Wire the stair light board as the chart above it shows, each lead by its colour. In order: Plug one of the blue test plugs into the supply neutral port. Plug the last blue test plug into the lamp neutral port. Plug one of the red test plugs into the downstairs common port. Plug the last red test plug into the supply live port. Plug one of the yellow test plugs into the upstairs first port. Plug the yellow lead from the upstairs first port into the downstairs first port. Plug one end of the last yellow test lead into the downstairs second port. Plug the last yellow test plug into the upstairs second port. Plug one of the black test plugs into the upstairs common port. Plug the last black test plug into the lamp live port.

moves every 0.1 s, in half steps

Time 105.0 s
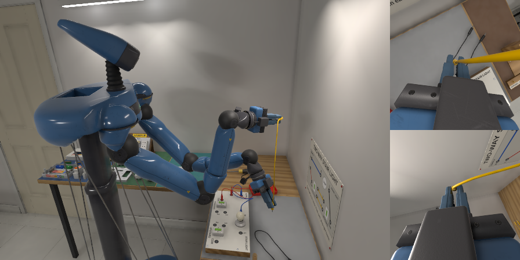C521 R580581482591516539487599492010e500647458 L575677468536583457424500435010e485650528

R487526499490500502500 L494496508
R476554496482498508500 L488492519500502500500
R465574496475496509500 L484492528500504500500
R457586495470494509500 L480492533500504500500
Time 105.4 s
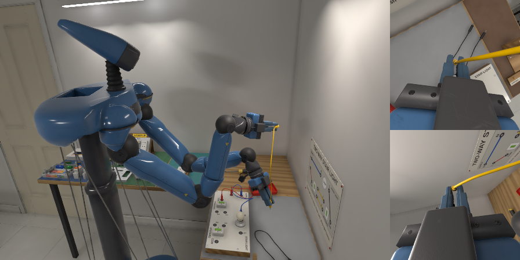C521 R575591482590524537483596479010e495652457 L573676472536583457423500436010e484653531

R453594493469492511500 L477494534500506500500
R453592493467492512500 L476498536500506500500
R452590495467494512500 L474502537500506500500
R450590496469494513500 L472506536
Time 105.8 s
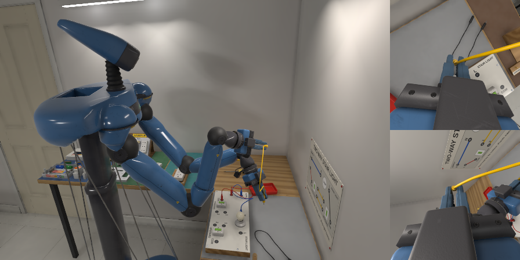C521 R565612480585540534477587455010e484662457 L568676479534583455421500439010e480658536

R450588496468492515500 L471510538498504499500
R450588496466492514500 L471512538497506501500
R450588496467494512500 L471512538499506502500
R448590496469494513500 L472510540500504500500
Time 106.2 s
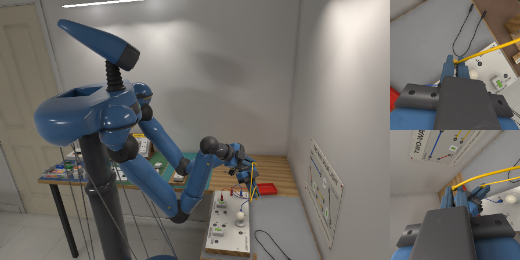C521 R553632479579556527473570434010e471670458 L561678488532582453418499442010e474664541

R444592494468492515500 L472508540500504500500
R443592496468492515500 L471504538500504500500
R442590498469492513500 L472504532500504500500
R444588499469490513500 L474506530502504501500
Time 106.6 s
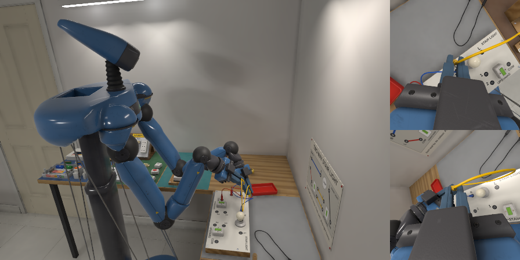C521 R541653478571569516471549418010e454677458 L555680496531582452417499445010e469668546

R449584503470490516500 L474510526502504501500
R453582504470490516500 L474514520502504501500
R454582507470490516500 L475520513502502501500
R456582508472490516500 L475522509504502502500
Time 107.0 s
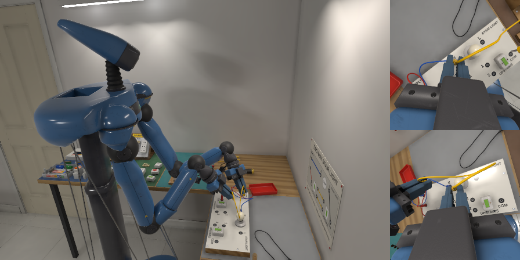C521 R530672479562579503474524407010e440680456 L549683501530583452415500447010e464671549

R459582509472488516500 L474524506504502502500
R465582507472488514500 L474526504504500502500
R472578506479492509500 L481520503502500501500
R481572503487494505500 L488512502
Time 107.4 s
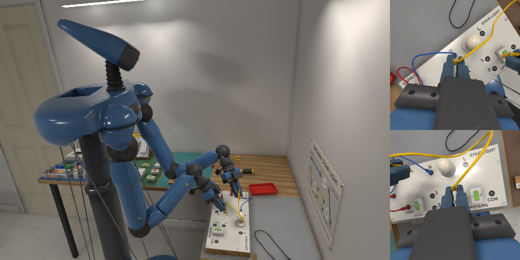C521 R522690481554584491480503402010e430681453 L544688502529584454415500447010e459674550

R491560501 L496506500502500501500
R497546501
R500526500500500500500
hold
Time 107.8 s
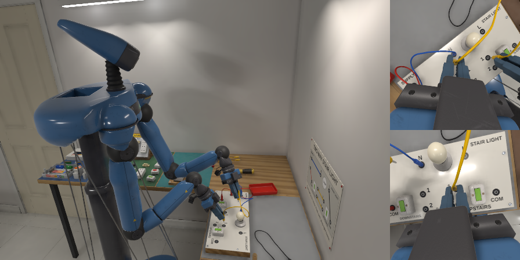C521 R521700481553584490482500402010e426681450 L544689502528585455415500447010e458674550

hold
hold
hold
hold
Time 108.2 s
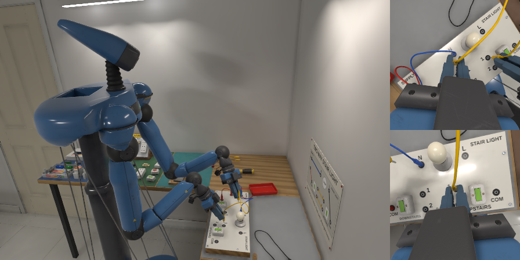C521 R521700481553584490482500402010e426681451 L544689502528585455415500447010e458674550

hold
R502498501
hold
hold
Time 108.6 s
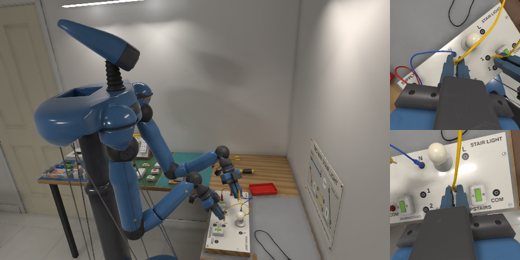C521 R521700481553584490482500402010e426681451 L544689502528585455415500447010e458674550

hold
R498510499498500499500
R496520500496500498500
R497520501
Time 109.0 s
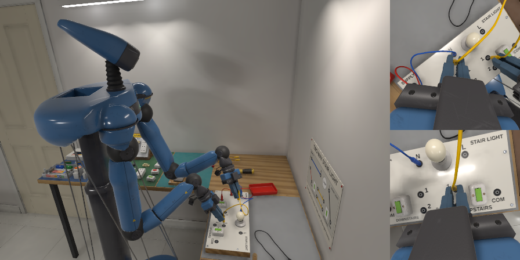C521 R521703481553584488481498402010e425681450 L544689502528585455415500447010e458674550

R500516500
R500518500
R500516500
R498510499
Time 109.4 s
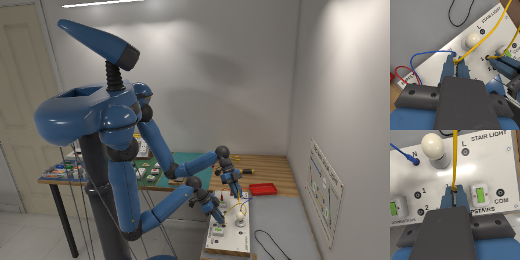C521 R521706481554584488481498402010e424681449 L544689502528585455415500447010e458674550

hold
hold
hold
R498510499500500504500
R496520498
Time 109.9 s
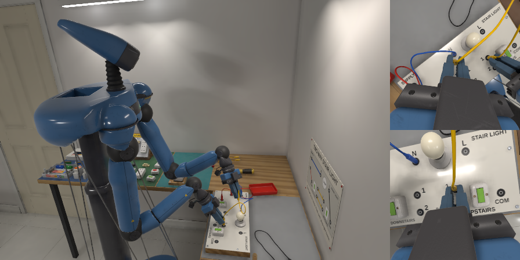C521 R521707481553584489482498402010e424681449 L544689502528585455415500447010e458674550

R494526498500500506500
R493530497499500508500
R493526495
R493528495
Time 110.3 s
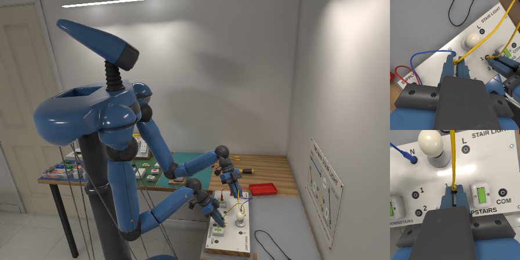C521 R521708481554584489482498402010e423681449 L543689502528585455415500447010e458674550

hold
hold
hold
R496512498500500506500
R498500499499500502500
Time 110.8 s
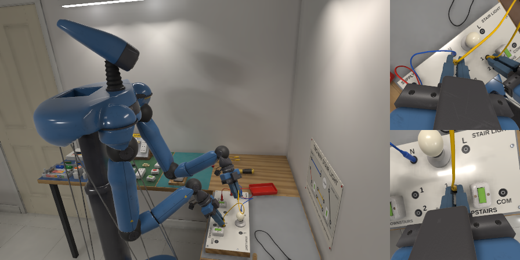C521 R521709481554584489482498402010e423681449 L543689502528585455415500447010e458674550

R500496500
hold
hold
hold
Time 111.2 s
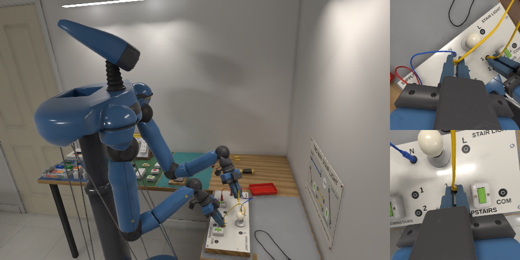C521 R521709481553584489482498402010e423681449 L544689502528585455415500447010e458674550

hold
hold
hold
R498496499501500498510
R498496499501500498509
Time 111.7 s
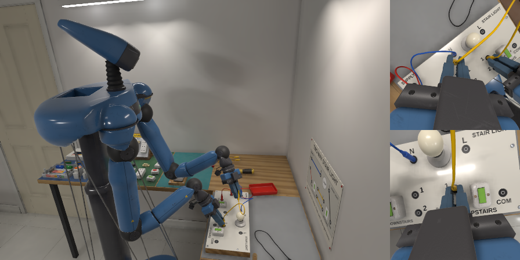C521 R521709481553584489482498402010e423681449 L544689502528585455415500447010e458674550

hold
hold
hold
hold
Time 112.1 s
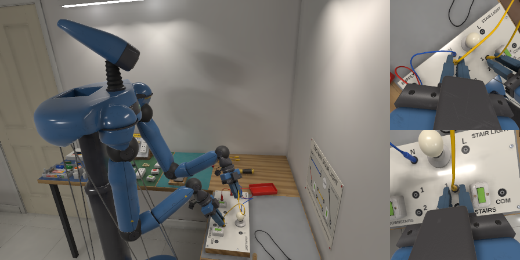C521 R521708481553584489482499402019e423681449 L543689502528585455415500447010e458674550

R497496501
R492474503
R485448505 L498498499
R481428505506494502500 L495494502500498500500
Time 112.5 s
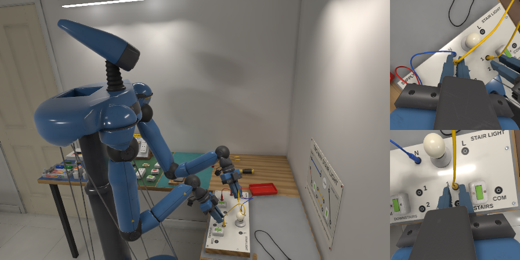C521 R519702481554584489482499402019e423681449 L544689502528585455415500447010e458674550

R482426501513488501500 L491490505500494500500
R494448500520482500500 L488486508500490500500
R503474497526478500500 L484484508499488502500
R508486497529478497500 L482486508499488502500
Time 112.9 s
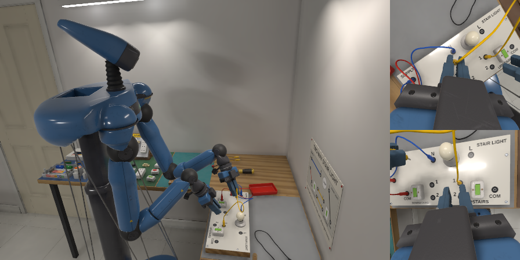C521 R517690482553584508495513401019e422681449 L541686504531585457419500442010e456675550

R510490498528478494500 L484488508500486500500
R510492498528478494500 L484492506499486497500
R510494498529478497500 L484498502498486499500
R510496498529478497500 L486502498500486500500
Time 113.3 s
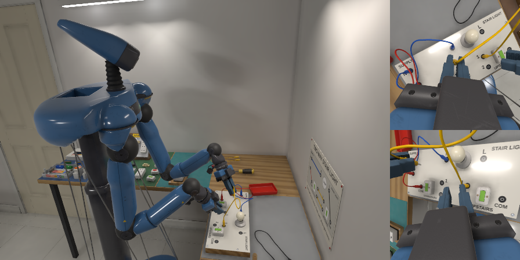C521 R519689481552578536512535407019e419681451 L537684505536584460426500433010e452677551

R510496498528478494500 L487504499501486498500
R510496498528476494500 L488504497499486497500
R508496497528476494500 L486506496499488497500
R509494495529478493500 L486504496501488498500
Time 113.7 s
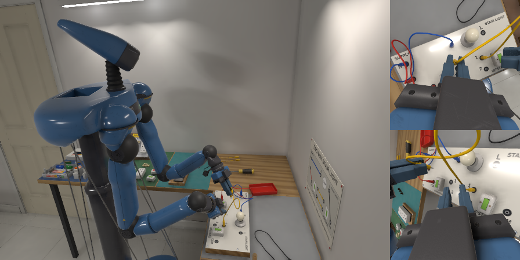C521 R522688480546565560530553421019e421681453 L534685504541584464433501426010e447678551

R509494495529480493500 L487504499500488500500
R507494494529480493500 L487502499498488499500
R507496494529480493500 L489502500498486499500
R506498496529480493500 L489504500500486500500
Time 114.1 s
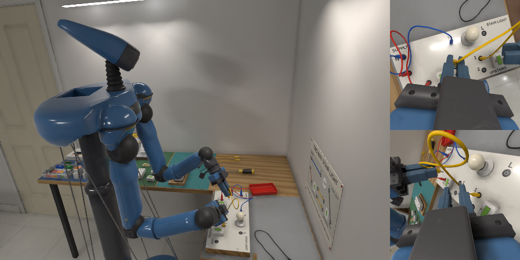C521 R523687479538546580544567440019e427681453 L532686504545583467441500419010e443679551

R505498498531478493500 L487506499500488500500
R505500498531478493500 L487508499498488499500
R505502498529480493500 L489510500498488499500
R503502499527480492500 L489516500500488500500
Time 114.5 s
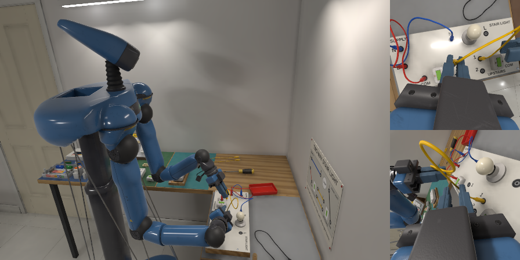C521 R525687478526524594556575465019e434681450 L529688504548583471449500414010e439680552

R501500498527482492500 L489522500500488500500
R502500496525486493500 L489532500498490499500
R502500496519488495500 L491540501498492499500
R501500498512494498500 L496544500
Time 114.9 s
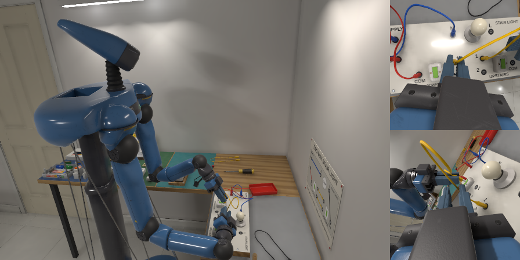C521 R525687477515504599563576487019e441680447 L527695504551583475456500410010e434681554

L498542499
L497524501
hold
L500500500
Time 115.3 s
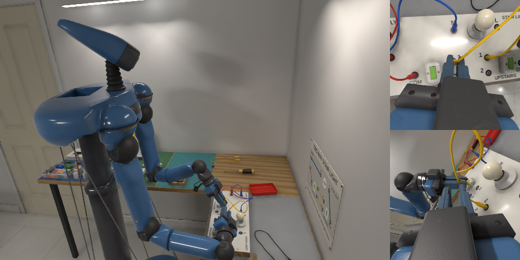C521 R525687477515503599563577488019e441680447 L527701504551582475456500410010e432681556

hold
hold
L503506499502500501500
L503514499506500502500
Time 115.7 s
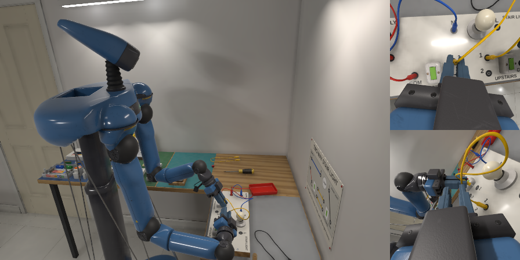C521 R525687477515503599563577488019e441680447 L527702504550583475456500410010e432681556

L503516499
L500516500
L500518500
L499518502
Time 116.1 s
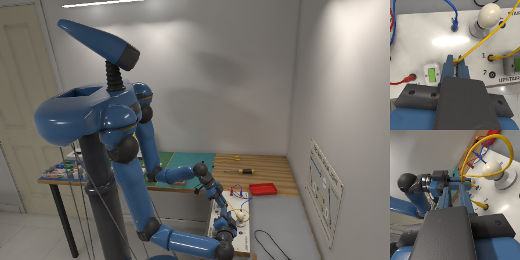C521 R525687477515503599563577488019e441680447 L527705504550584477456501410010e432681555

L499510502
hold
R502500501
hold
